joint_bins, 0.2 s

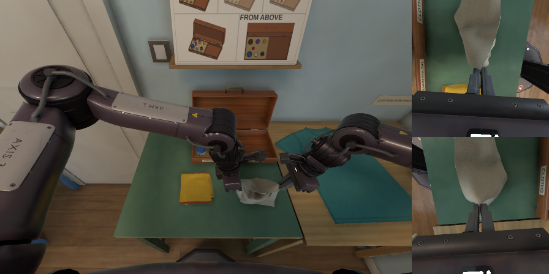R joints 115 77 -125 124 -69 8 46, 370 -276 909, 0 23 -97, 100 -1 -1, 4. L joints 101 8 -104 106 -60 4 99, 365 -102 927, 0 -25 -97, -100 0 0, 3. Torso joints 724. Base. Head 0 48. Camera 132 -3 1434, 67 0 -74, 0 -100 0

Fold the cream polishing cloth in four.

100 108 134 108 144 116 125 0 121 114 115 107 131 127 120 1 128 128 128 128 128 128
